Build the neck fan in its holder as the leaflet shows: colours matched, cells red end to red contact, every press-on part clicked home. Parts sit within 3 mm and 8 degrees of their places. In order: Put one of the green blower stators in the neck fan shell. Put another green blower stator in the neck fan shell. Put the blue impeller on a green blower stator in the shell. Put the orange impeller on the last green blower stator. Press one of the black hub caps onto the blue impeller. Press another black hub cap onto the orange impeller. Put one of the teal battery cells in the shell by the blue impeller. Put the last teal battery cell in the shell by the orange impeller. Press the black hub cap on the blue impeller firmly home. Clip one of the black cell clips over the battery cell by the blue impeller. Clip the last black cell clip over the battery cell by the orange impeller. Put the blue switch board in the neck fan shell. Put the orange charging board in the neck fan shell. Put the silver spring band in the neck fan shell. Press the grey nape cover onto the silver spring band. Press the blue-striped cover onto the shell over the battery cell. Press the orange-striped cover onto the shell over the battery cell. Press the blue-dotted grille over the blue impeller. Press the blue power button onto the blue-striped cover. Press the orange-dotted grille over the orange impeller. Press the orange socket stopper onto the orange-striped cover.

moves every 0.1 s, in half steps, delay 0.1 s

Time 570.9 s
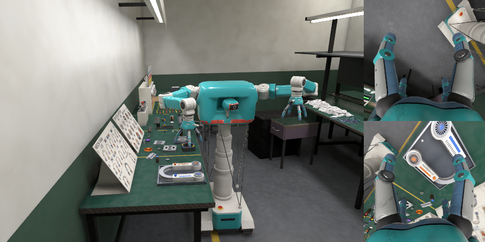C517 R509626578500600501400500494126t500427623i572500623m500572623r427500623e474580641 L676607629501600501400501496126t500573623i573500623m500427623r427500623e722575680

R504490500
R502494500
hold
hold
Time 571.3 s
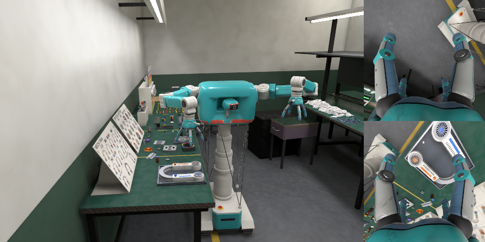C517 R510625578500600501400500494126t500427623i572500623m500572623r427500623e474580641 L676607629501600501400501496126t500573623i573500623m500427623r427500623e722575680

hold
hold
hold
hold
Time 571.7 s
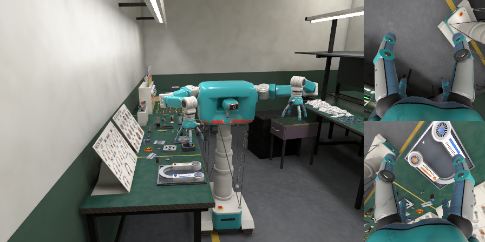C517 R510625578500600501400500494126t500427623i572500623m500572623r427500623e474580641 L676607629501600501400501496126t500573623i573500623m500427623r427500623e722575680

hold
hold
hold
hold
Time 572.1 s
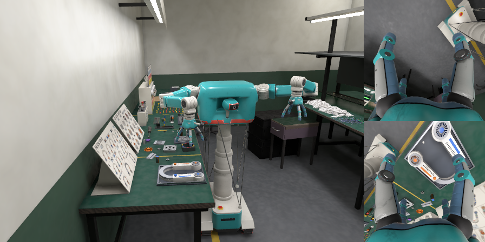C517 R509625578500600501400500494126t500427623i572500623m500572623r427500623e474580641 L676607629501600501400501496126t500573623i573500623m500427623r427500623e722575680

done
